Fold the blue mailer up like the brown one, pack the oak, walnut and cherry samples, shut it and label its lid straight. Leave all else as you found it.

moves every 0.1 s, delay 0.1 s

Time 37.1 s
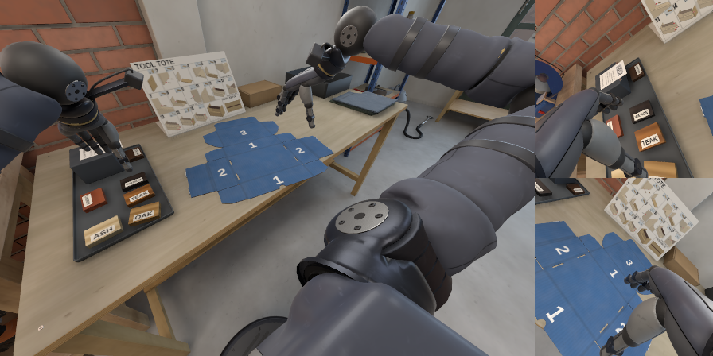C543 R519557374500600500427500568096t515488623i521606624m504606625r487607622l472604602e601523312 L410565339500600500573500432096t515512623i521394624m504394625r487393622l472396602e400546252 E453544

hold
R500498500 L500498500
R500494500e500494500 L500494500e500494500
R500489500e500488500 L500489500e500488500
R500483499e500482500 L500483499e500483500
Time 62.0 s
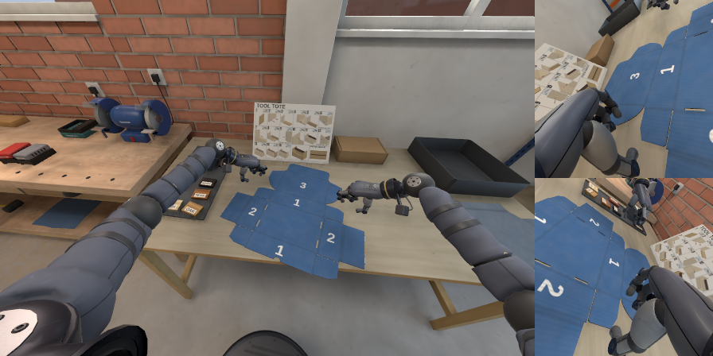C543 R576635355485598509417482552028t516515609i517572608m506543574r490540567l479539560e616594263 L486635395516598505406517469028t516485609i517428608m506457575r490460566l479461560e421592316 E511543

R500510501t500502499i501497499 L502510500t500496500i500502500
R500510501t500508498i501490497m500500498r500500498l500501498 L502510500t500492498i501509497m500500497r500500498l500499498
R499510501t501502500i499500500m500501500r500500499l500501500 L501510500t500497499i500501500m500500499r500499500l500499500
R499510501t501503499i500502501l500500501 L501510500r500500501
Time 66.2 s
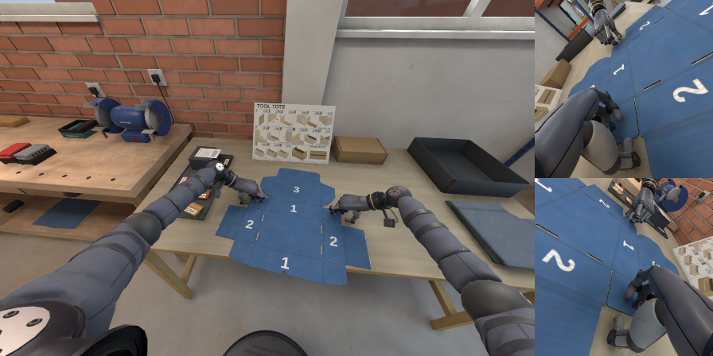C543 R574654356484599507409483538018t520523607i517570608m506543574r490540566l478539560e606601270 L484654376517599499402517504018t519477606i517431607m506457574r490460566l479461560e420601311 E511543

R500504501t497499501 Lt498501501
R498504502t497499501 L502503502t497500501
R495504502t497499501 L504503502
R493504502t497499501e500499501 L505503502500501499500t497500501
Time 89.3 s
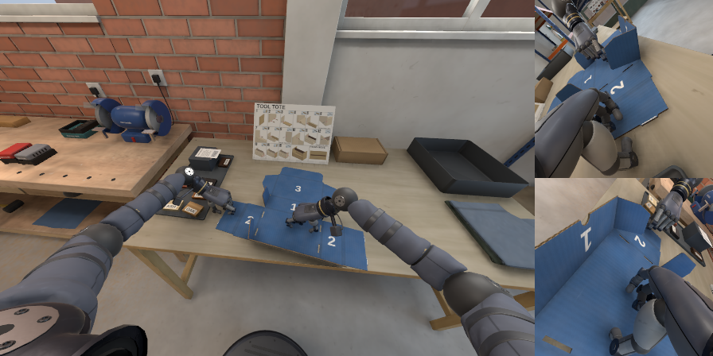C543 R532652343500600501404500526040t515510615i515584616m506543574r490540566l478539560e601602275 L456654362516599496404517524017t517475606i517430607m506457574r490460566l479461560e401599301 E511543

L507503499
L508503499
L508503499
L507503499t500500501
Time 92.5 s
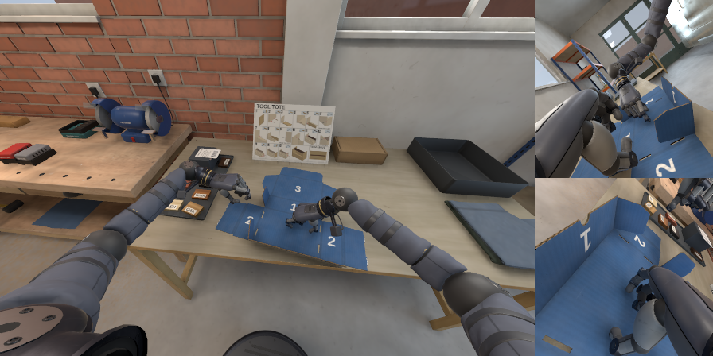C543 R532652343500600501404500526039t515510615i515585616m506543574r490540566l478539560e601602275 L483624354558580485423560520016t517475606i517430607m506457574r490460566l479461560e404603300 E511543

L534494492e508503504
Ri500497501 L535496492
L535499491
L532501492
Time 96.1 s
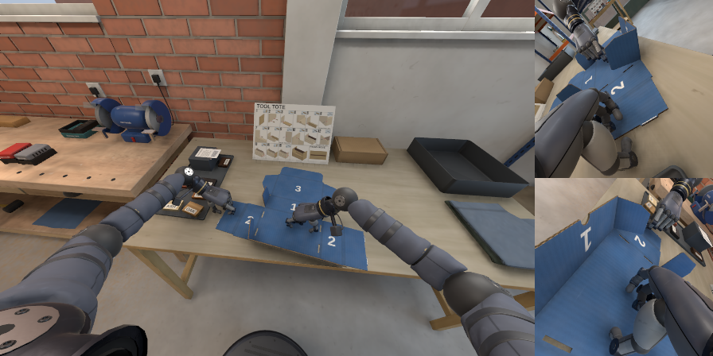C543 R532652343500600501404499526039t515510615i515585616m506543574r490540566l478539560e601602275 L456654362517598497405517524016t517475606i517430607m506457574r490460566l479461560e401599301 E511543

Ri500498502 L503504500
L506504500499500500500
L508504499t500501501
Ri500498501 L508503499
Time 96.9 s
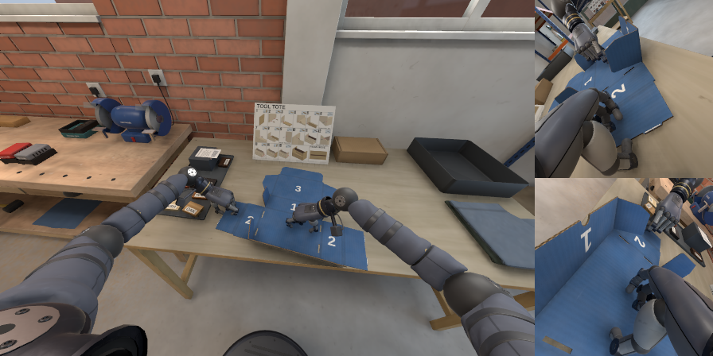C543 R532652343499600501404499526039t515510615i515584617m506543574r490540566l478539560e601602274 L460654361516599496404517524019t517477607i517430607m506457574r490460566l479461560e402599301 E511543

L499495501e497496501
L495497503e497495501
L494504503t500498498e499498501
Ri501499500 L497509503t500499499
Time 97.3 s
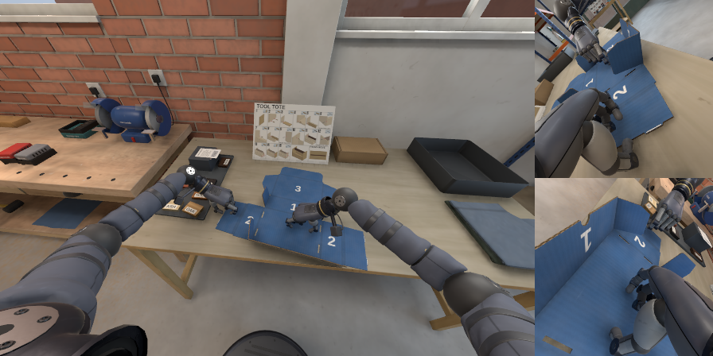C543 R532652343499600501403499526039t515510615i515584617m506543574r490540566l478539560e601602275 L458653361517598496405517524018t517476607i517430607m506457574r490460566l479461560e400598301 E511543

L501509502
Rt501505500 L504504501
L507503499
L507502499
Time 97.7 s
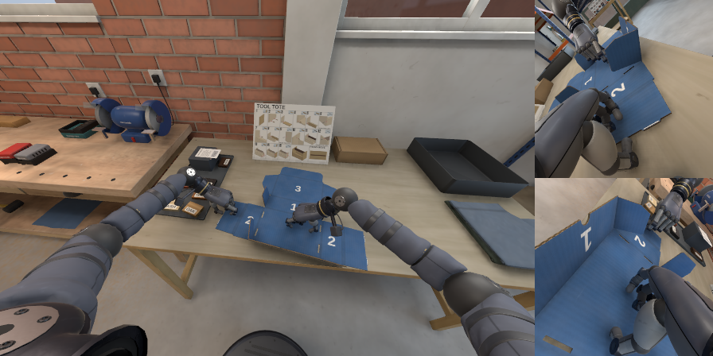C543 R532652343500600501404499526039t515511614i515585616m506543574r490540566l478539560e601602275 L459654361517598496405517524017t517476606i517430607m506457574r490460566l479461560e401599301 E511543

Rt501504501 L504497500498500495500t499500501
L503491500497501489500
L503486501496501486500
L504485501496500486500t500497499
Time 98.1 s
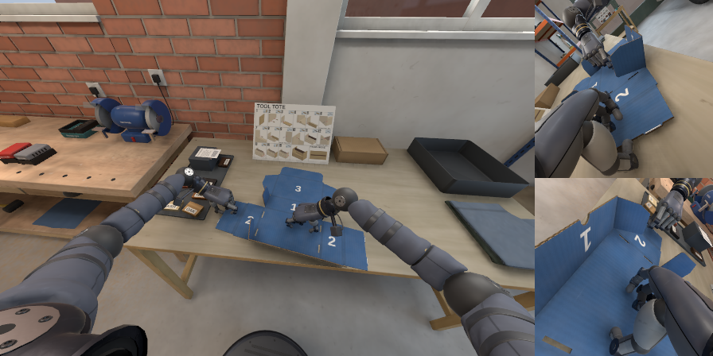C543 R532652343500600501404500526039t515510614i515584616m506543574r490540566l478539560e601602274 L460650361529596493407529524019t517478608i517430607m506457574r490460566l479461560e402599301 E511543

Ri500499502 L505484500496500486500
L506484500496501485500t500496498
Rt501505501 L507483500496501485500
R502513498 L508483499496500486500t500495498
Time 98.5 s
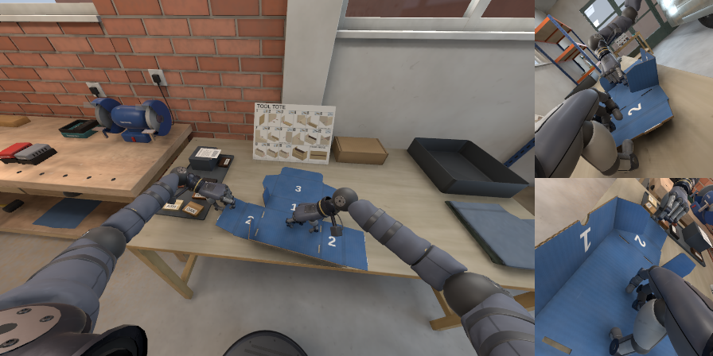C543 R532652343499600501404499526039t515510614i515583616m506543574r490540566l478539560e601602274 L461643360548587488416549522019t517478607i517430607m506457574r490460566l479461560e403601301 E511543

L511482499497500489500
L514481498498501492500t500495499
L517481497t500497500
L517480496499500498500t500501501e494497498
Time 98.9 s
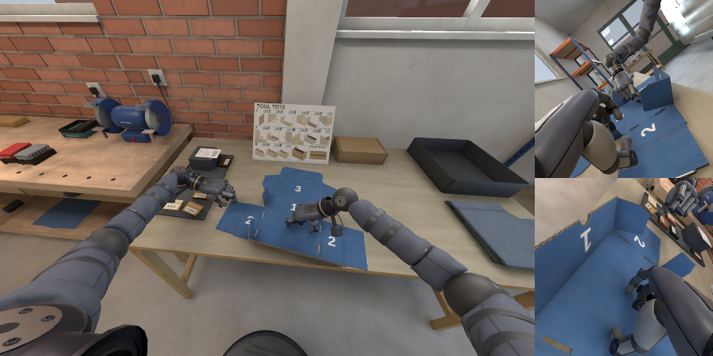C543 R532652343499600501404499526038t515511614i515584617m506543574r490540566l478539560e601602274 L467634359557581485422559521014t517473605i517430607m506457574r490460566l479461560e403602300 E511543

R501513498 L521481495t500503501
L525482494
L530485493
L532486493
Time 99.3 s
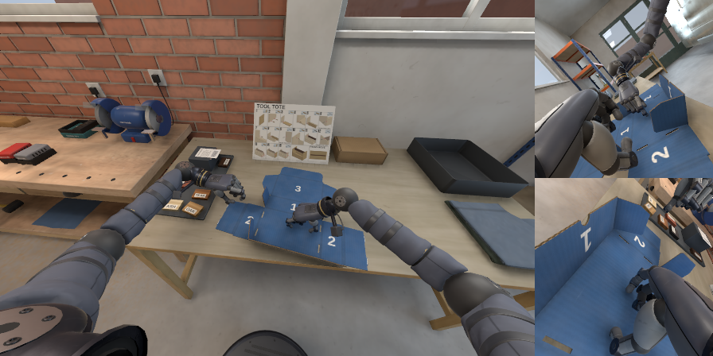C543 R532652343499600501404499526038t515511614i515584617m506543574r490540566l478539560e601602274 L477626356558580485422560520017t517475606i517430607m506457574r490460566l479461560e402602300 E511543

L534489492
L534490492
L535493492
Rt501504501 L535496492e510504504
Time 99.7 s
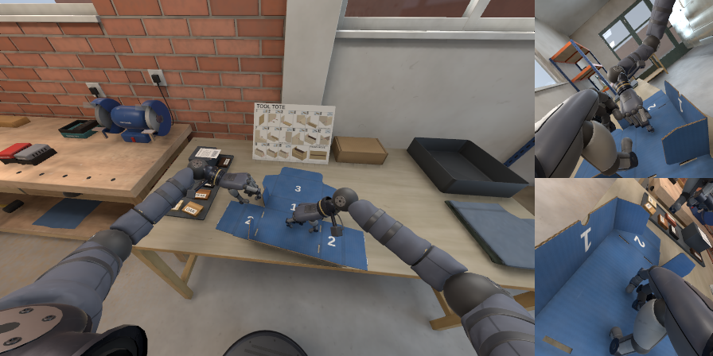C543 R532652343499600501404499526038t515511614i515584617m506543574r490540566l478539560e601602274 L492621351558580485422560520017t517476606i517430607m506457574r490460566l479461560e406604301 E511543

L535500491e511504504
L531501493
Ri501500501 L509500499
L485499506
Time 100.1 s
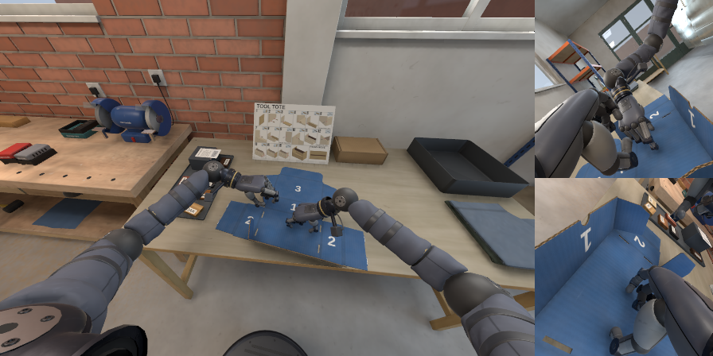C543 R532652343499600501404499526038t515511614i515584617m506543574r490540566l478539560e601602274 L503621348558580485423560520017t517476606i517430607m506457574r490460566l479461560e410605302 E511543

Rt501503501 L472500510
L470502511
L471505510
Ri500500501 L472506510
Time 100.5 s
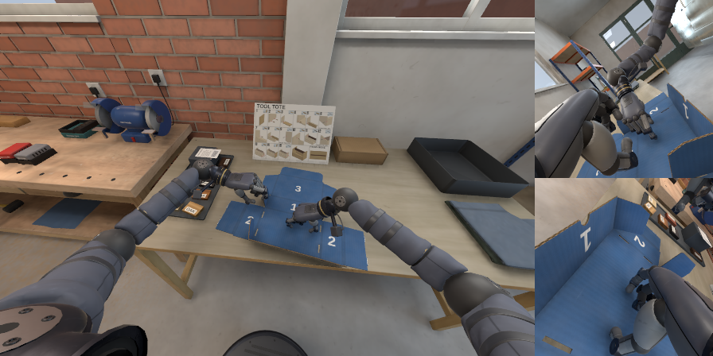C543 R532652343499600501404499526038t515511614i515584616m506543574r490540566l478539560e601602274 L491621352558580485423560520017t517476606i517430607m506457574r490460566l479461560e405603300 E511543

L467495512e487489500
L464484513
Rt501503501 L475487509
L492496504
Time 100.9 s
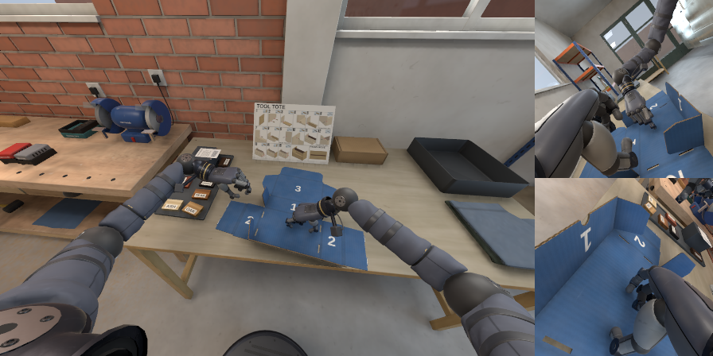C543 R532652343499600501404499526039t515510614i515584616m506543574r490540566l478539560e601602274 L478617356558580485423560520017t517476606i517430607m506457574r490460566l479461560e400599300 E511543

hold
L501501502
L497502503
L482506507501500504500
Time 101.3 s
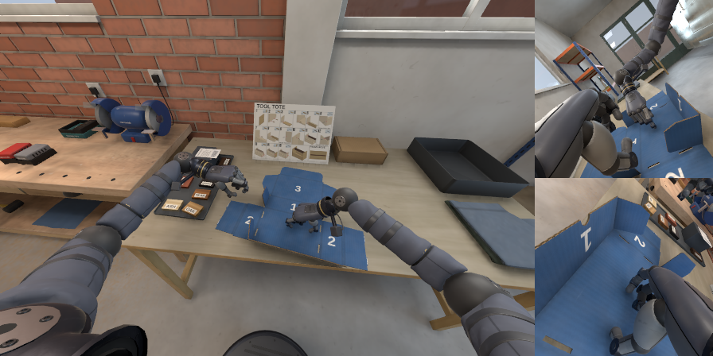C543 R532652343499600501404499526039t515511614i515584616m506543574r490540566l478539560e601602274 L477617356558580485423560520017t517476606i517430607m506457574r490460566l479461560e400599300 E511543

Rt501502501 L467512511502500509500
L466518512503500513500
L474522510504500516500
L479523508504500519500
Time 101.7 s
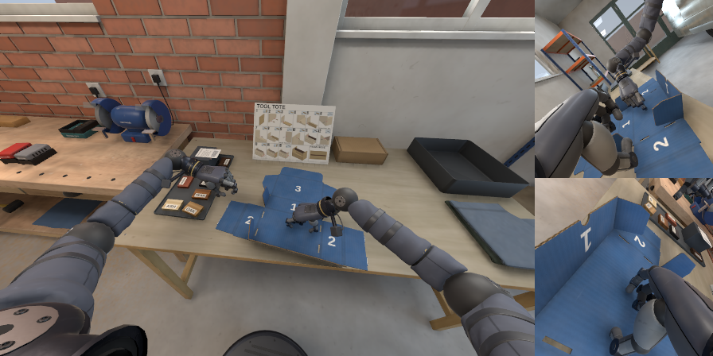C543 R532652343499600501404499526039t515510614i515584616m506543574r490540566l478539560e601602274 L464624360543589489413545523017t517476606i517430607m506457574r490460566l479461560e397595301 E511543

L480525507504500519500
L483533506504500517500e497494501
L487542505504500514500
L496548503502500509500
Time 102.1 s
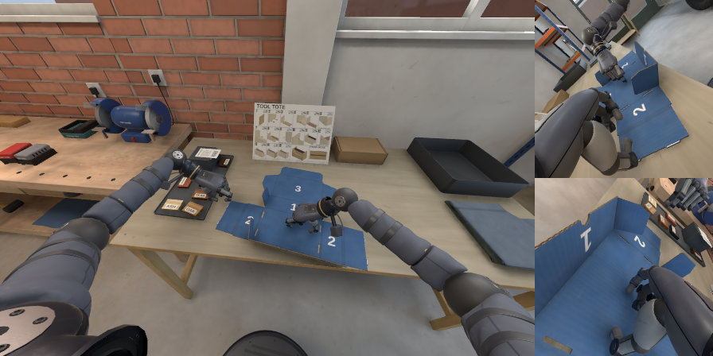C543 R532652343499600501404499526039t515510614i515584616m506543574r490540566l478539560e601602274 L455638362520598495405521524017t517476606i517430607m506457574r490460566l479461560e396593302 E511543

L504550501
Ri501501501 L505536501
L502519501
L501511501
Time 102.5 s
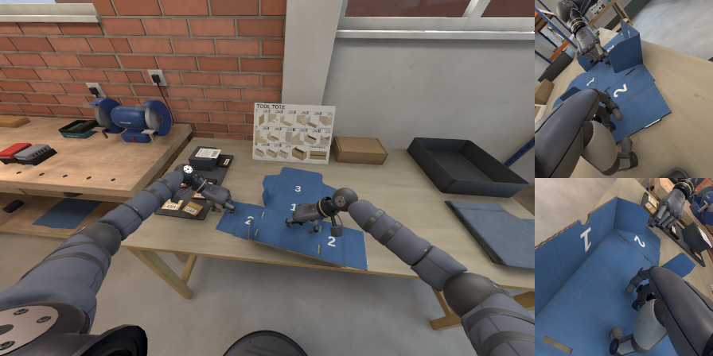C543 R532652342499600501404499526039t515511614i515584616m506543574r490540566l478539560e601602274 L456653362517598495405518525017t517476606i517430607m506457574r490460566l479461560e401598301 E511543

L502509501
L504506501
L506503500
L506503499500500500500
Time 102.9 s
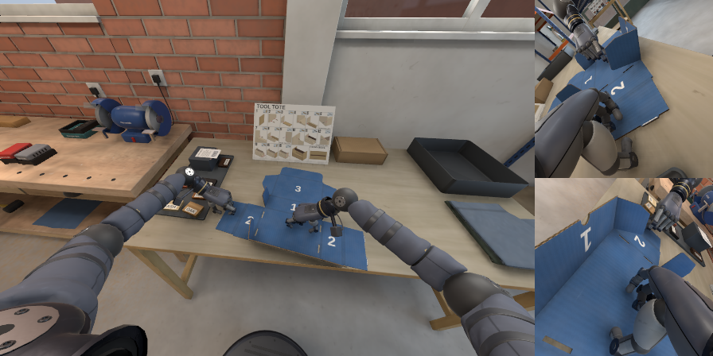C543 R532652343499600502404499526039t515511614i515584616m506543574r490540566l478539560e601602274 L457654362517598496405517524017t517476606i517430607m506457574r490460566l479461560e401599301 E511543

Lt500500501
hold
hold
L503503500
L505503500t500500501
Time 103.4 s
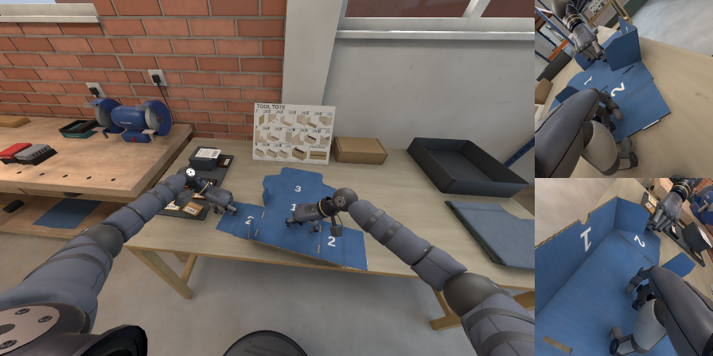C543 R532652343499600501404499526039t515511614i515584616m506543574r490540566l478539560e601602274 L458654361517599496405517524017t517476606i517430607m506457574r490460566l479461560e401599301 E511543

L507503500
L507503499
Ri500501502
hold
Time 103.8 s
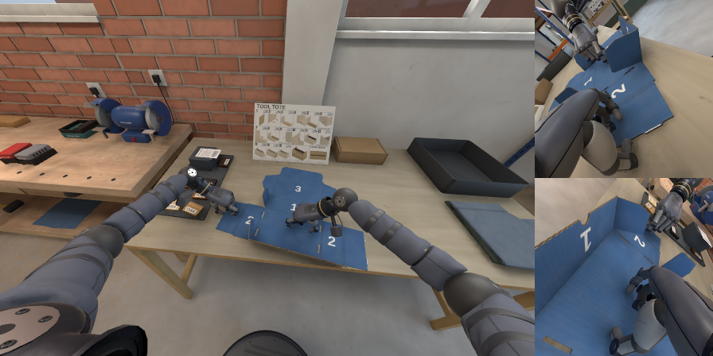C543 R532652343499600502404499526039t515510614i515584616m506543574r490540566l478539560e601602274 L460654361516599497404517524018t517477607i517430607m506457574r490460566l479461560e401599301 E511543

L505504500
R502513498
Lt501498500
L505502500
L505501500t501497500
L504500500
L504499500t500495499
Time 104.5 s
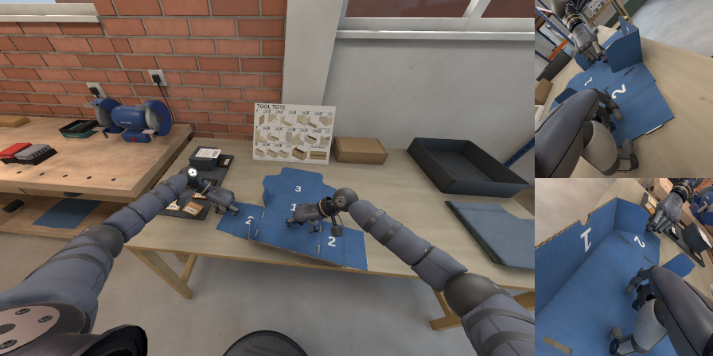C543 R532652342499600501404499526039t515510614i515584617m506543574r490540566l478539560e601602274 L460654361516599496404517524020t517478608i517430607m506457574r490460566l479461560e401599301 E511543

L503499500
Ri501502501 Lt500494498
hold
Lt501493497
R501513498
L504498500t501492497
L505497500
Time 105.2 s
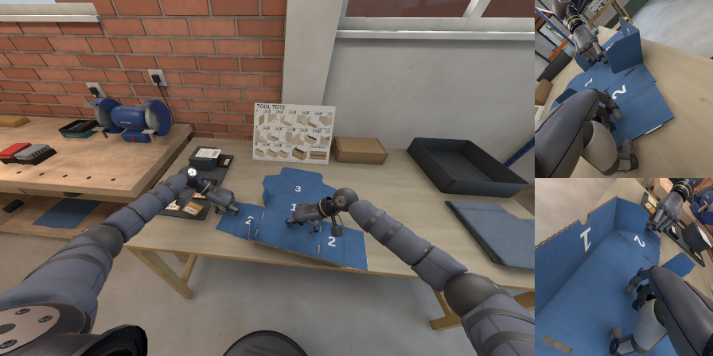C543 R532652343499600501404499526039t515510614i515584616m506543574r490540566l478539560e601602274 L460653361517599496404517524019t517478607i517430607m506457574r490460566l479461560e401599301 E511543

L505496500t501492497
L505496500
Lt501491497
Ri500502501
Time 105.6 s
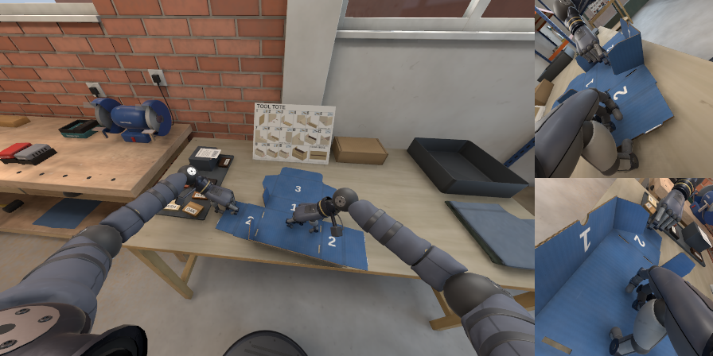C543 R532652343499600501404499526039t515510614i516584616m506543574r490540566l478539560e602602274 L460652361517599496404517524018t517477606i517430607m506457574r490460566l479461560e401599301 E511543

hold
Lt500491497
Ri499503502
L505497500498500495500t500491498
L506494499497500490500
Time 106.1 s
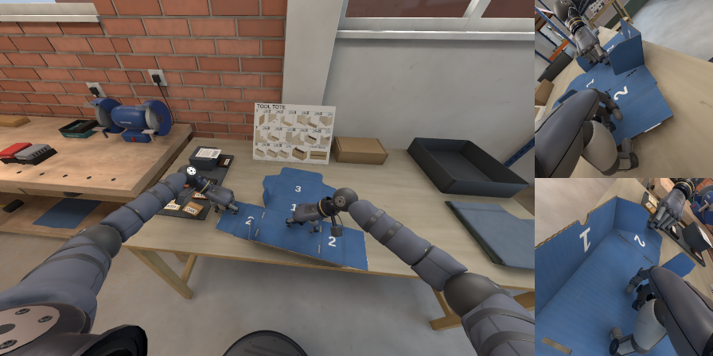C543 R532652342499600501404499526039t515510614i515583616m506543574r490540566l478539560e602602274 L460651361519598495405519524018t517476606i517430607m506457574r490460566l479461560e401599301 E511543

R502513498 L506493499497500488500
Rt501503501 L506493500497501489500e501502500
Ri500504501 L507493500497501490500e502501501
L507493500497501490500
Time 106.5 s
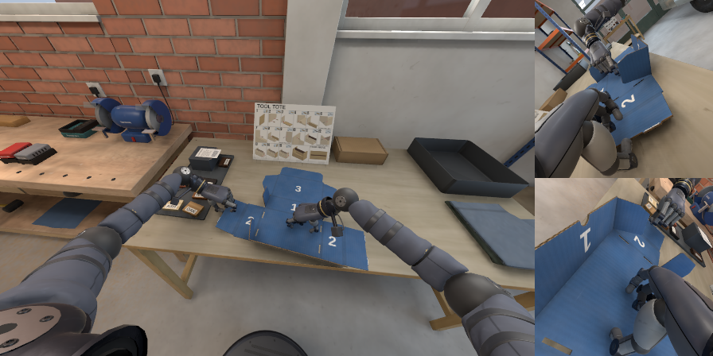C543 R532652342499600501403499526039t514510614i515584616m506543574r490540566l478539560e602602274 L461647360534594492409535523017t516476606i517430607m506457574r490460566l479461560e401599300 E511543

R501513499t501503501i500504501 L506494500498500491500t501492499
Rt501503501 L505494500498500492500
L505494500497501492500
Ri500504501 L506494500497501492500
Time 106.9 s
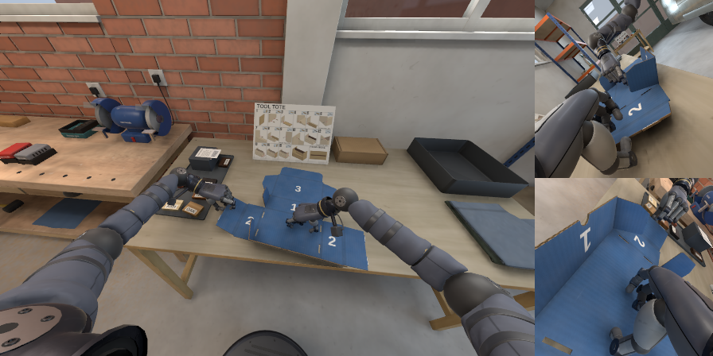C543 R532652343499600501404499526039t515510614i515584616m506543574r490540566l478539560e601602274 L461644360545589489414546521015t516474605i517430607m506457574r490460566l479461560e402601300 E511543

L506494500498500493500t502495500
L505494500498500494500t502497500
Ri499504502 L505495500498501495500t502498501
L505495501499501496500t501499501
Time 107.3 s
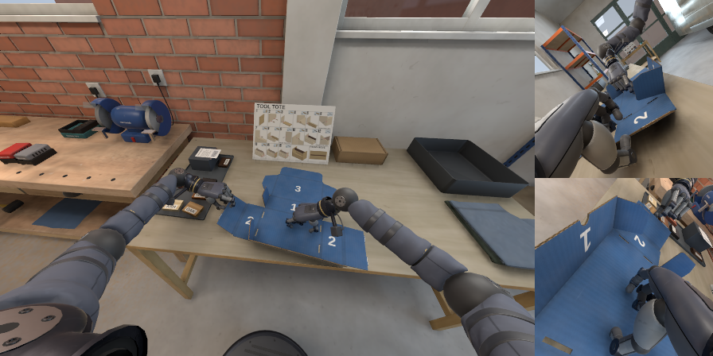C543 R532652343499600501404499526039t515510614i515584616m506543574r490540566l478539560e601602274 L462641360552584487418554520013t517471605i517430607m506457574r490460566l479461560e402601300 E511543

L504497501499500497500t501500501
Lt501501501
Ri499505501 Lt500501501
Lt500501501
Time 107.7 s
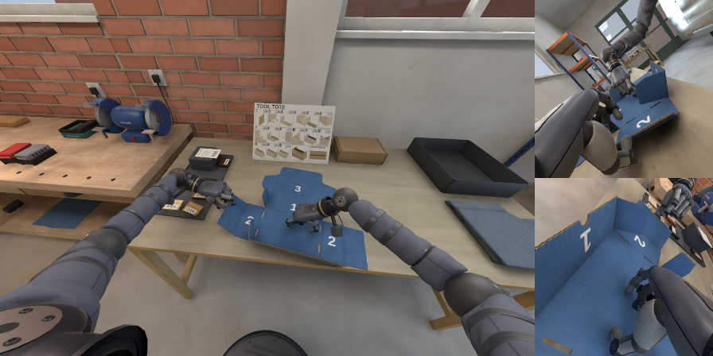C543 R532652343499600501403499526039t515510614i515584616m506543574r490540566l478539560e601602274 L463640360554583487419556520015t518474606i517430607m506457574r490460566l479461560e402602300 E511543

Lt500501501
L503501501
L505496500499500498500t500501501
L508489499499500496500
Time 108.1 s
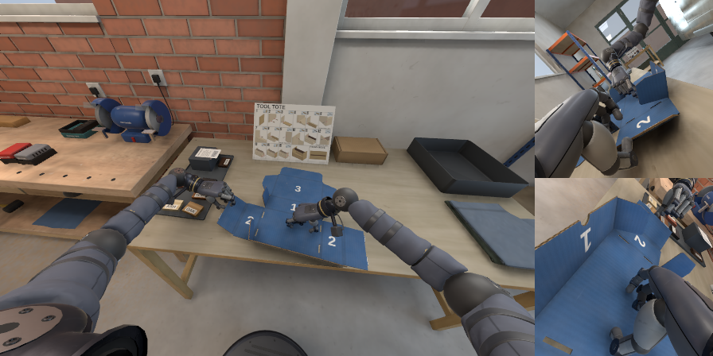C543 R532652342499600501403499526039t514510614i515584616m506543574r490540566l478539560e601602274 L463639359555583487420556520017t517475607i517430607m506457574r490460566l479461560e402602300 E511543

Ri500505501 L512485498499501496500
L514484498499500497500
Ri500505502 L515483498t500500499
L517484497
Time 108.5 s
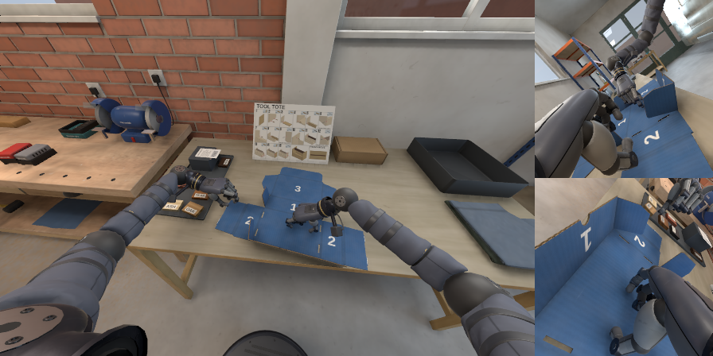C543 R532652343499600501403499526038t515511614i515585616m506543574r490540566l478539560e601602274 L469632358558580486422560519017t517476607i517430607m506457574r490460566l479461560e401602299 E511543

L522485495
L527486494e500499501
Rt501502501 L529488494
L529489494
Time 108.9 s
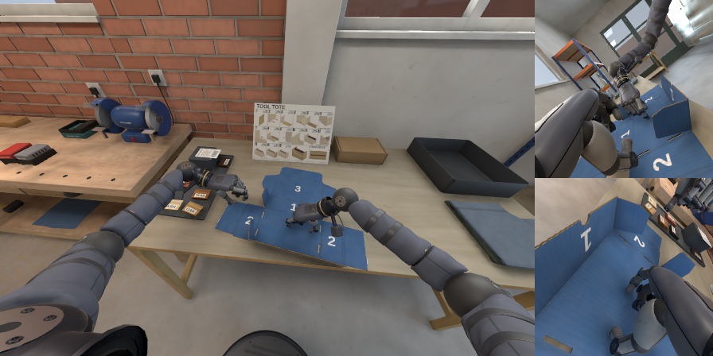C543 R532652343499600501403499526038t515511614i515585617m506543574r490540566l478539560e601602274 L479625355558580486422560519017t517476606i517430607m506457574r490460566l479461560e402602299 E511543

L530491493
Rt501501501i500504501 L531493493
L532495494
L532497494
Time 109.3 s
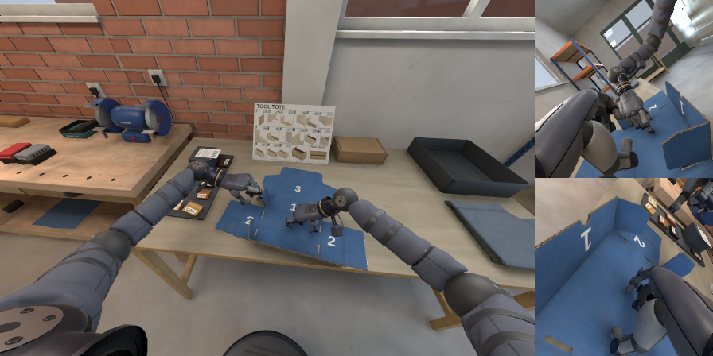C543 R532652343499600501404499526038t515511614i515585616m506543574r490540566l478539560e601602274 L493621351558580486422560519017t517476606i517430607m506457574r490460566l479461560e406604300 E511543

L532499493e511504505
L529502493e511503505
Rt501500501 L509501499
L485499506
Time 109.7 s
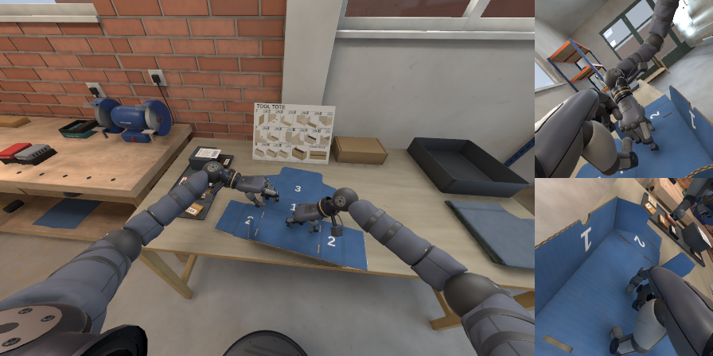C543 R532652343499600501404499526038t515511614i515585616m506543574r490540566l478539560e601602274 L503621348558580486422560519017t517476606i517430607m506457574r490460566l479461560e409605302 E511543

L472500510
L470502510
Rt501500502i500503502 L472506510
L472506510
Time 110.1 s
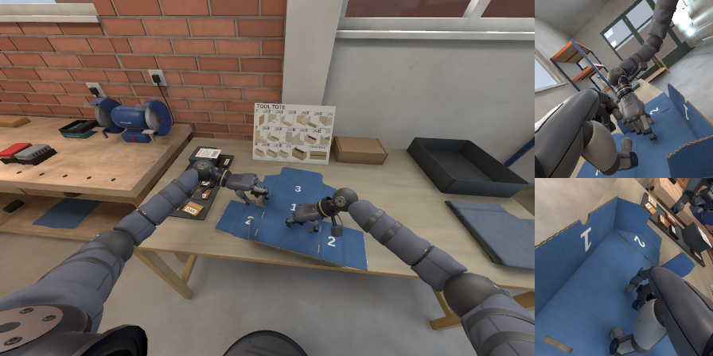C543 R532652343499600501404499526038t515511614i515585616m506543574r490540566l478539560e601602274 L491621351558580486422560519017t517476606i517430607m506457574r490460566l479461560e405604300 E511543

L467496512
Ri500503501 L463484513
Rt501499501 L474486509e488487502
L490495504
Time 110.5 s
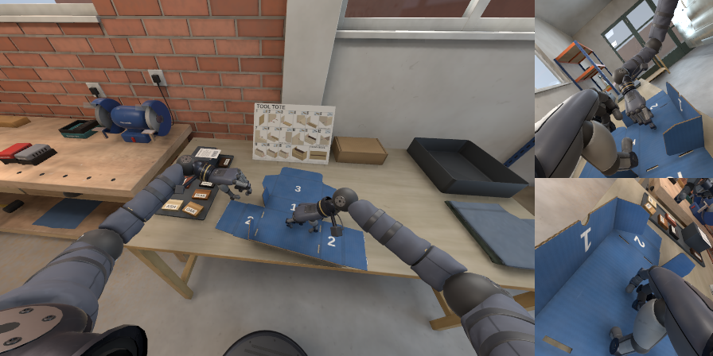C543 R532652343499600501404499526038t515511615i515584617m506543574r490540566l478539560e601602274 L478617355559580486422560519017t517476606i517430607m506457574r490460566l479461560e400599300 E511543

L500501502
Ri500504501
Rt500499501
hold
L492504504500501501500
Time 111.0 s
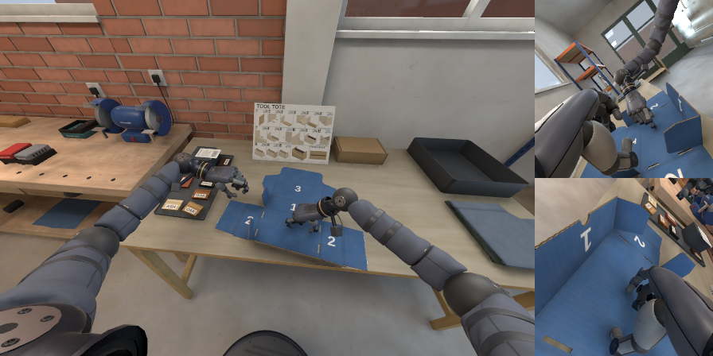C543 R532652343499600501404499526039t515511614i515584616m506543574r490540566l478539560e601602274 L477617355558580486422560519017t517476606i517430607m506457574r490460566l479461560e399599300 E511543

L475509510501501504500
L465515513502500508500
L468521512503500512500
L475525509503500516500
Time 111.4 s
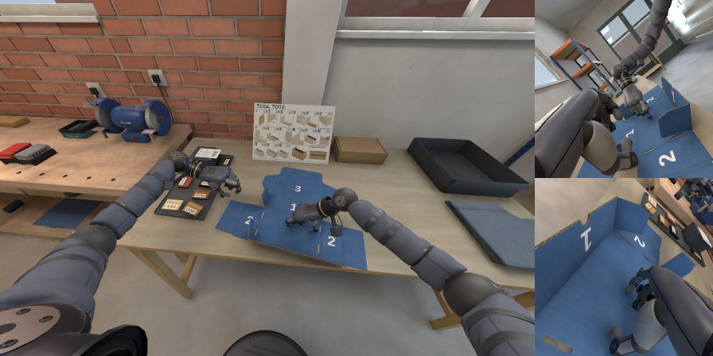C543 R532652343499600501404499526039t515511614i515584616m506543574r490540566l478539560e601602274 L467621358552585488418553521017t517476606i517430607m506457574r490460566l479461560e397596300 E511543

L480525508504500518500
L483528508504500517500
L486536507503500515500
L491543505502500511500
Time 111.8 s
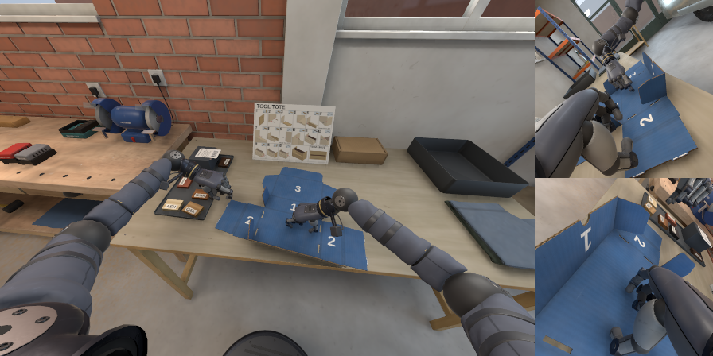C543 R532652343499600501404499526039t515511614i515584616m506543574r490540566l478539560e601602274 L457633361530595493408531523017t517476606i517430607m506457574r490460566l479461560e397594301 E511543

L499548502502500506500e507509500
L504543500
L504527500500500501500
L503514501
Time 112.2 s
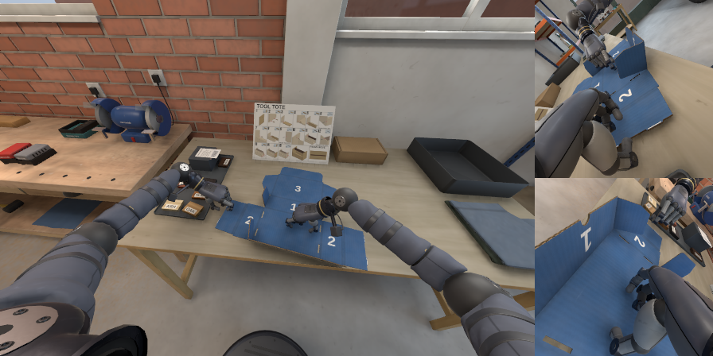C543 R532652343499600501404499526039t515511614i515584616m506543574r490540566l478539560e601602274 L456651361522597495406523524017t517476606i517430607m506457574r490460566l479461560e400598301 E511543

Rt500498502 L502509502
L503507501
L506504500
L508503499
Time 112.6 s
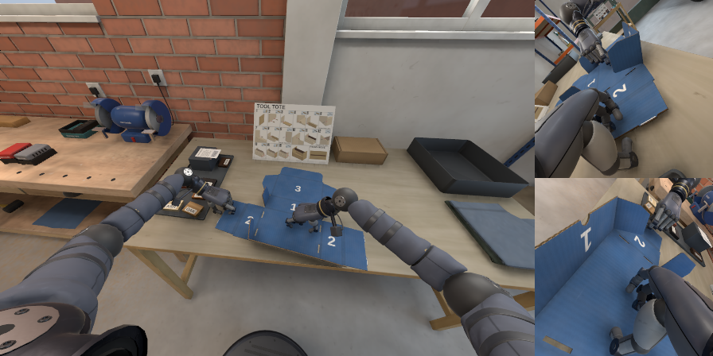C543 R532652343499600501404499526039t515511614i515584616m506543574r490540566l478539560e601602274 L457654362521598495405522524017t517476606i517430607m506457574r490460566l479461560e401599301 E511543

L509503499
L507503499
hold
Ri500504502 L504502500499500498500
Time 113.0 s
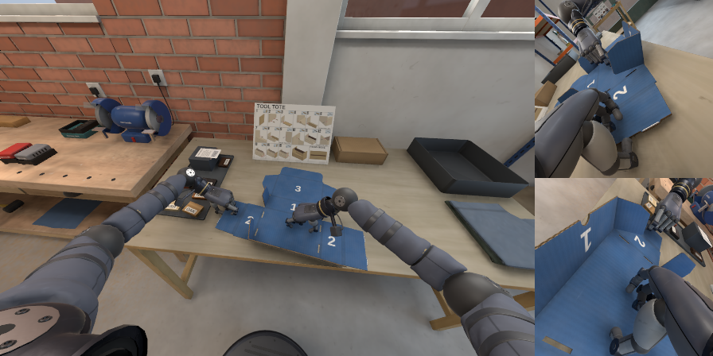C543 R532652343500600501404499526039t515510615i515584616m506543574r490540566l478539560e601602275 L460654361521598495405522524018t517476606i517430607m506457574r490460566l479461560e402599301 E511543

R502513498 L504498500498500495500t500499500
L504494500498501492500
L503492501498501492500
Rt499499501 L503491501498500492500
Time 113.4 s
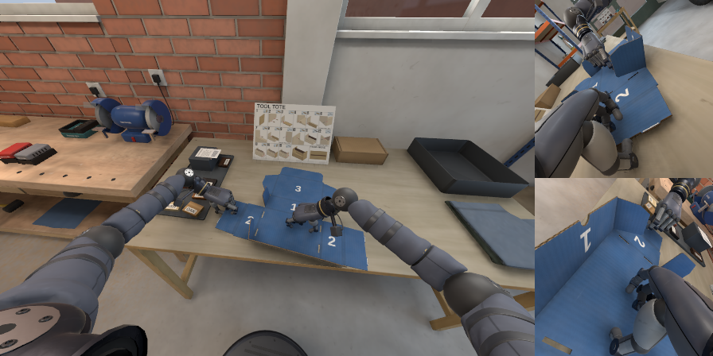C543 R532652342499600501404499526039t515510615i515584617m506543574r490540566l478539560e602602274 L460652361528596493407529524018t517477607i517430607m506457574r490460566l479461560e402600301 E511543

L504491501497500491500t500498499
L504491500497500491500t500497499
Ri501505501 L504490501497500491500
L503489500497500491500
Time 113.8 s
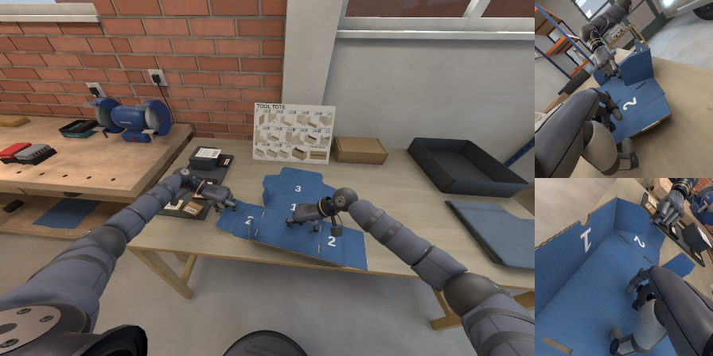C543 R532652342499600501404499526039t514510615i515584617m506543574r490540566l478539560e601602274 L461647360539591490411540523018t517477606i517430607m506457574r490460566l479461560e403601301 E511543

L504488500497500490500
L505488500498500490500
L506487500498500491500t500497500
L507487500498501493500
